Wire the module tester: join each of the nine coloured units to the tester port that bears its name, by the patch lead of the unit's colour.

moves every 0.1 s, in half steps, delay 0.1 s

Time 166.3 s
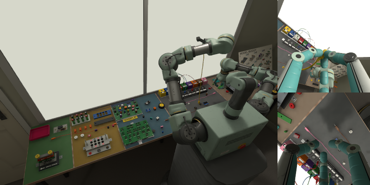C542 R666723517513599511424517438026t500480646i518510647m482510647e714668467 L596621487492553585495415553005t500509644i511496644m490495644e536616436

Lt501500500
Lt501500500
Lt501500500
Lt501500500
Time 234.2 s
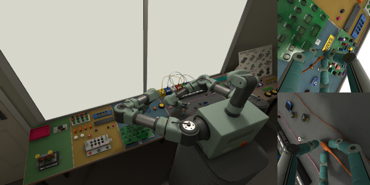C542 R590768491560576526430565471025t500479647i518509646m482509646e615687482 L490739457450587504413450506005t500509644i511496645m489496645e473676403

Ri500502501
Ri500503501m500503501
Rt500504500i497501501m503501501
Rt500510500i491497501m509497501
R504502500t500504499i496500499m504500499
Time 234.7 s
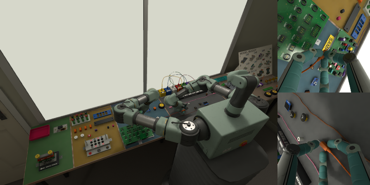C542 R590769491560576526430565471022t500481647i517508646m483508646e615687482 L490739457450587504413450506005t500509644i511496645m489496645e473676403

Rt500509496i489496495m511496495
Rt500513493i484493490m516493490
Rt500513494i483492491m517492491
hold
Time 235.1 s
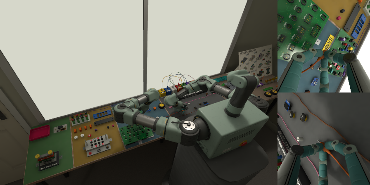C542 R591769491560576526430565471005t500492643i511504644m489504644e615688482 L490739457450587504413450506005t500509644i511496645m489496645e473676403

Rt500506497
Ri483494491m516495491
hold
Rm517495491
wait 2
Rt500505498i483495490m517496491
Ri482495490
R502486497498500503500
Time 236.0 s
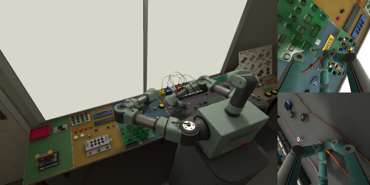C542 R591769491560576526430565471004t500493643i511503645m489503645e615688482 L490739457450587504413450506005t500509644i511496645m489496645e473676403

R502474497499500506500m518496490
R499456497495500511500
R499444497494500513500t500504498
R498444496494500513500i482496490
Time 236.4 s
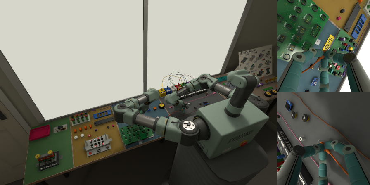C542 R590765491557578525428562470004t500494643i511503645m489504645e617685484 L490739457450587504413450506005t500509644i511496645m489496645e473676403

R500452496495500511500i481496489m518496490
R500468496
Rm518497490
Rt500502499
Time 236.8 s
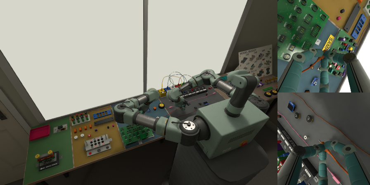C542 R590758491553582523424557468002t500495642i510503644m489503645e621678487 L490739457450587504413450506005t500509644i511496645m489496645e473676403

Rt500504498i486494492m514494492
hold
hold
hold
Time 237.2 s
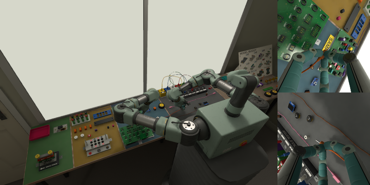C542 R590758491553582523424557468001t500495642i510502644m490502644e621677487 L490739457450587504413450506005t500509644i511496645m489496645e473676403

R504486500500502504500 L509490501502496497500
R505472503499504509500 L512482503504492493500
R508448507500508516500t500498501i493499497m507499497 L520470510508486486500
R511428509501514522500t500493503i499503500m501503500 L528458512513480482500
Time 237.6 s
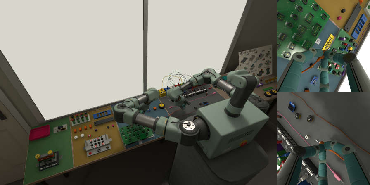C542 R590756491551583522423555469001t500495642i510502644m490502644e622676487 L490738457452588504412452503005t500509644i511496645m489496645e473675403

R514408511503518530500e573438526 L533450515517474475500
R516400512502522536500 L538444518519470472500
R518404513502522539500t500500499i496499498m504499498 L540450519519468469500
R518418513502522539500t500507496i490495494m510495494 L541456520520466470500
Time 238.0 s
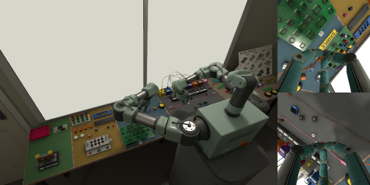C542 R591742493538591519412542478007t500489645i510505645m490505645e632666491 L496731460464593506407465486005t500509644i511496645m489496645e473671403

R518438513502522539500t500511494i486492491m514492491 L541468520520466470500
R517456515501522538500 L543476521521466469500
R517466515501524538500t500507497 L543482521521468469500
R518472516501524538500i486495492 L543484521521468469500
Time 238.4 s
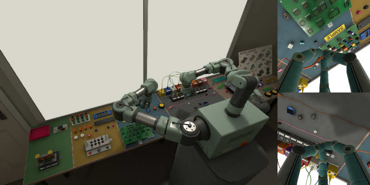C542 R593732495520597516403521490000t500494642i508503643m492503643e648660494 L503726464479597511407484466005t500509644i511496645m489496645e472669402

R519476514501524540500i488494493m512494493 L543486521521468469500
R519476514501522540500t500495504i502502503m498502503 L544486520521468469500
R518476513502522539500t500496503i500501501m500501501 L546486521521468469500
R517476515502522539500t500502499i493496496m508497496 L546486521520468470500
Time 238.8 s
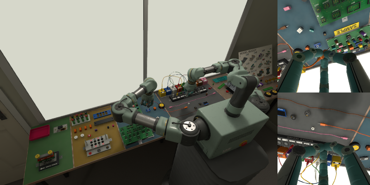C542 R595729498500599516400499503001t500493644i508504645m492504645e663662494 L510724468493598520414505449005t500509644i511496645m489496645e471670400

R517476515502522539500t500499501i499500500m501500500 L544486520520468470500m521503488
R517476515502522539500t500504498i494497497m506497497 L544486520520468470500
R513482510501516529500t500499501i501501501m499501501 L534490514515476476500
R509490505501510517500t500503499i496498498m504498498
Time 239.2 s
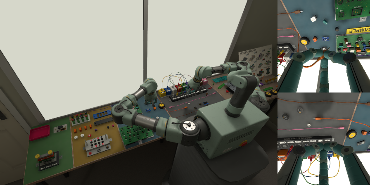C542 R597725501481596518404478515000t500492645i507504645m493504645e677665492 L517723472505595531428525436005t500509644i511496645m489496645e471672399

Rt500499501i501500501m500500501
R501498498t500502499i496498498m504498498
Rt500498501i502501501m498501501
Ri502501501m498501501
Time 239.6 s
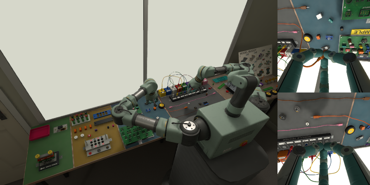C542 R597725501476595519405473518000t500491646i507504645m493504645e682667491 L519722472508594533431529434005t500509644i511496645m489496645e471673398

Rt500497501i503502501m497502501
R501500498499498497500t500489501i510506501m490506501
R499506497500496493500
R498516496499492486500
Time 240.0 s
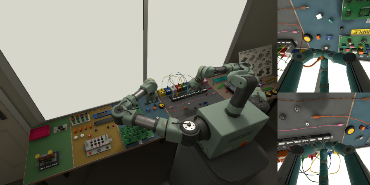C542 R597725501477595519405474517014t500485647i512507646m488507646e681667491 L519722472508594533431529434005t500509644i511496645m489496645e471673398

R493528496499488478500
R490540494497484470500
R486548492496480465500
R486552492496478460500
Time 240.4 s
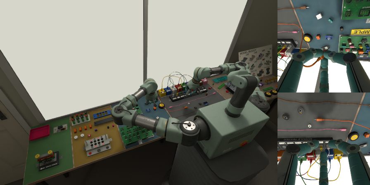C542 R596730501488598516402486511025t500479647i518510647m482510647e675667493 L519722472508594533431529434005t500509644i511496645m489496645e471673398

R486554492497478458500
R486554492497476458500
R486554492497476458500
R486554492497476458500
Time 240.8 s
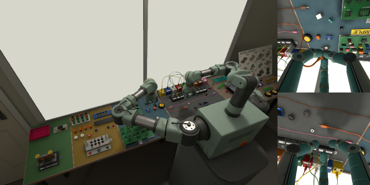C542 R594739500509599514400509498025t500479647i518510647m482510647e660667495 L519722472508594533431529434005t500509644i511496645m489496645e471673398

R486554492497478458500
R486556492497478458500
R486556492497478458500
R487554490496478460500 Li479503488
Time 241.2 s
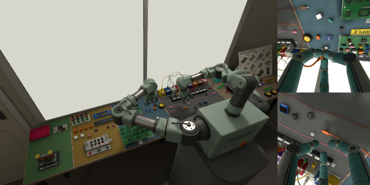C542 R592748499530594514406532485026t500479647i518510647m482510647e644670494 L519722472508594533431529434005t500509644i511496645m489496645e471673398

R489550491496478465500
R491540492497482470500
R494530494499486478500
R498516496501492487500
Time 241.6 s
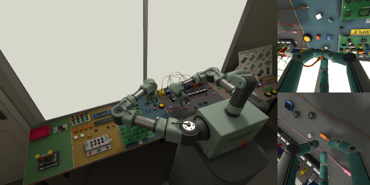C542 R591756498547587516417550474026t500479647i518510647m482510647e629676490 L519722472508594533431529434005t500509644i511496645m489496645e471673398

hold
hold
R503498499500500500500
hold
hold
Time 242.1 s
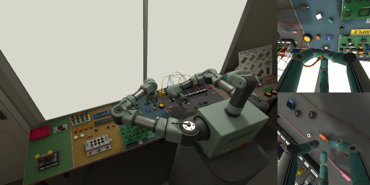C542 R590758497550585518420553472026t500479647i518510647m482510647e625677488 L519722472508594533431529434005t500509644i511496645m489496645e471673398

R509504501500500496500
R515510502502500492500
R526520507505498484500
R533524508507498481500
R533528508507498481500
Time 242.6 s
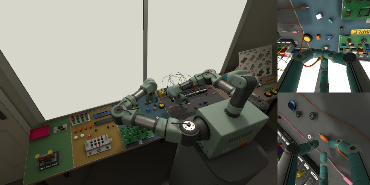C542 R592760498553583519422556472026t500479647i518510647m482510647e624679488 L519722472508594533431529434005t500509644i511496645m489496645e471673398

R528526508506498483500
R520528505
R512528503503500495500
R509528501
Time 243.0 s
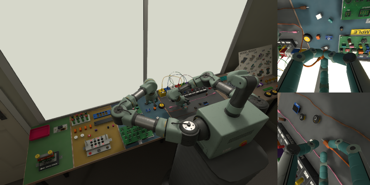C542 R597764500561576522429565473026t500479647i518510647m482510647e621683486 L519722472508594533431529434005t500509644i511496645m489496645e471673398

R505524499
R505516499
hold
Rm499502501
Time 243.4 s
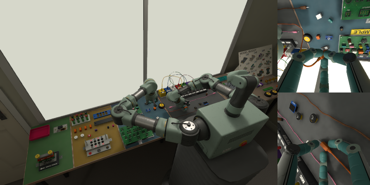C542 R597768500562575522429566474024t500479647i518509646m483509646e621686485 L519722472508594533431529434005t500509644i511496645m489496645e471673398

Ri500503501m499503501
Ri500504501m499504501
hold
Ri500505501m499505501
R505504499m498505502
Rt500506500i493499501m506499501
R505506499i491497501m508497501
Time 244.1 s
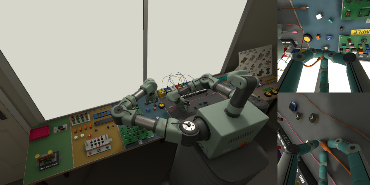C542 R597768500562575522429566474024t500479647i518508646m483508646e621686485 L519722472508594533431529434005t500509644i511496645m489496645e471673398

Rt500506500i494499501m504500501
Rt500506499i495499500m505499500
Rt500503499i497501499m503501499
Rt500506497i491498496m509498496
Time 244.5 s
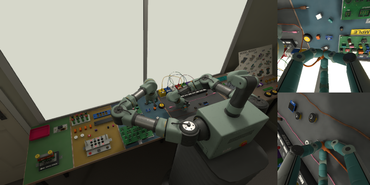C542 R597769500562575522429566474010t500487647i512504647m488504646e621687485 L519722472508594533431529434005t500509644i511496645m489496645e471673398

Rt500509494i485495491m514495491
Rt500511493i483493489m517493489
R504500498t500508495
Ri483494490
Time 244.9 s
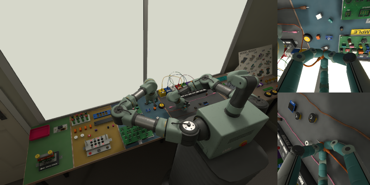C542 R598769500562575522429566474005t500492643i511503645m489503645e621687485 L519722472508594533431529434005t500509644i511496645m489496645e471673398

Rt500506497
Rm517495491
Ri483495490
hold
R502494497498500503500
R502482497497500505500e510496506
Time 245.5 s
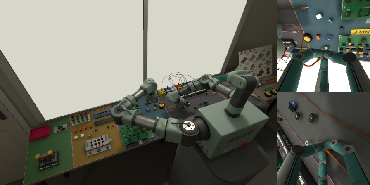C542 R597769500562575523429566474005t500492643i511503645m489503645e621687485 L519722472508594533431529434005t500509644i511496645m489496645e471673398

R499466497497500510500e521482512
R499448497495500511500t500504498i482495490m518495490
R498442496496500514500
R499446497494500513500
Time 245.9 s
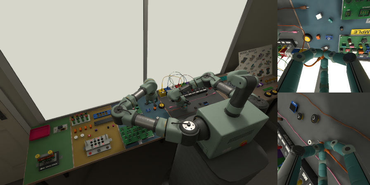C542 R597764500558579521426562473004t500493643i511503645m489503645e624684487 L519722472508594533431529434005t500509644i511496645m489496645e471673398

R499460497497500510500i482496490m518496490
R501476498
Rm519496490
hold
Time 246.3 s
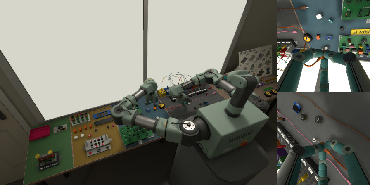C542 R596758499554582520423558472004t500493643i511503645m489503645e627678489 L519722472508594533431529434005t500509644i511496645m489496645e471673398

Ri481496489
Rt500503499m519496489 Lm521504488
R503494499
R503484499500502504500 L505496499
R504468500501506510500 L505494499501498498500
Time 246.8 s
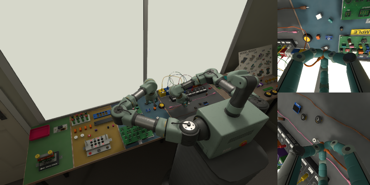C542 R596758499554582519423558472004t500493643i511503645m489503645e627678489 L519722472508594533431529434005t500509644i511496645m489496645e471673398

R506442501502510520500 L507494500502496497500
R507418504502514527500i480497489m520496489 L509492501503494495500
R509400505503518534500 L511492502506492494500
R510394506502522539500t500502499i481497489 L512490503507492492500
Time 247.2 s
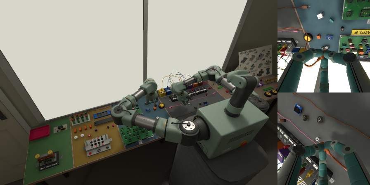C542 R596751500548586518418551476004t500493643i511503645m489503645e633671491 L519722473508594534433531433005t500509644i511496645m489496645e471673398

R511404505501524540500m519497489e592448514 L512490503508490491500
R511422505503524542500 L513490506506490490500
R511444505503524542500 L516492505507488488500
R512458507503524542500i480497489m520496489 L517494506508486486500
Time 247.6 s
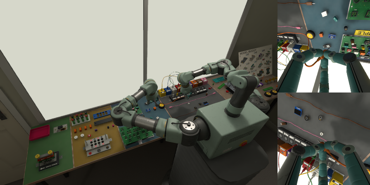C542 R597736501530594514406532487004t500493643i511503645m489504645e648661494 L521721473511592538438536431005t500509644i511496645m489496645e470674397

R510468506503524542500 L517496506510486487500
R510472506503524542500t500501500 L517496506511484486500
R510474506503524542500 L517494506511484486500
R511474505502522543500m520497489 L519494504509484485500
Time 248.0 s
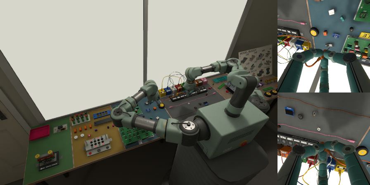C542 R598730502509599514400509501004t500493643i511503645m489504645e662661494 L523720475515589544446544428005t500509644i511496645m489496645e470676396

R511474505502522543500 L520496505508486486500
R511476505502522543500 L519496507508486486500
R511476505503524542500 L517496506510486487500
R511476505503524542500 L517496506510488487500
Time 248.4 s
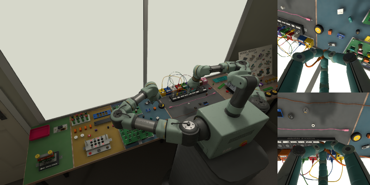C542 R599726503487598515402485514004t500493644i511504645m489504645e677664492 L526720476518585549457552426005t500509644i511496645m489496645e470678395

R510474503503524542500 L514496504509488489500
R509474505505524543500 L512496503506490490500
R508476502504522540500t500501500 L511496502505492491500
R508480502503520537500t500499500 L509498501504494493500
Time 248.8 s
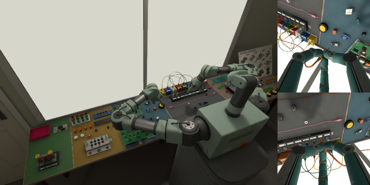C542 R600723504467592520411462526004t500493644i511504645m489504645e689668489 L529719478520581555466558426005t500509644i511496645m489496645e470680394

R506484501501514529500 L509496501505494496500
R504488500502510520500
hold
R501494498501502505500m521497488 L501498498501498498500
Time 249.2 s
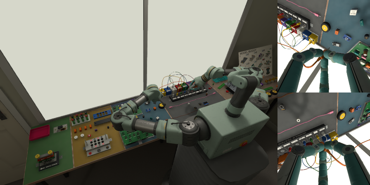C542 R600720505453585526422447533004t500492643i511503645m489504645e698673485 L530719478520579557470561426005t500509644i511496645m489496645e470681394

Ri479497488
L501498498
Rt500500501 L501498498500500500500
hold
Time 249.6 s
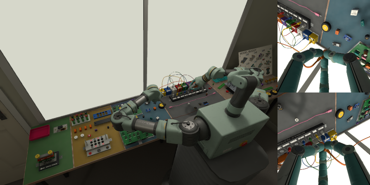C542 R600719505451583526424445534004t500492643i511503645m489504645e699673484 L530719478520579558471561426005t500509644i511496645m489496645e470681394

hold
hold
R499498497 L499498497
hold
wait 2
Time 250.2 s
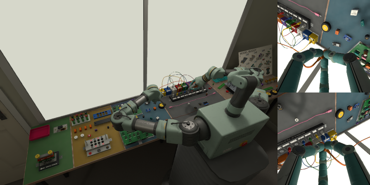C542 R600719505451583526424445534004t500493644i511503645m489504645e699673484 L530719478520579558471561426005t500509644i511496645m489496645e470681394

hold
Rt500499500i479498488 B500497500
B502489500
R502498497 B504477500
B506464500
